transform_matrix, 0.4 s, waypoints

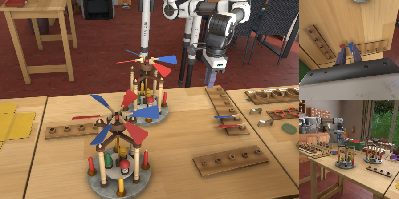R 801 103 207, 0 2 -100, -99 -16 0, 20. Base. Camera 1594 -136 703, -80 2 -59, -1 100 5
matrix: 0.158 -0.987 -0.004 0.801 -0.987 -0.158 0.025 0.103 -0.025 0.000 -1.000 0.207; gripper: 0.020
base: 0.000 0.000 0.000

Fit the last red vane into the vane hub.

matrix: 0.125 -0.992 -0.003 0.830 -0.991 -0.125 0.052 0.217 -0.052 -0.003 -0.999 0.122
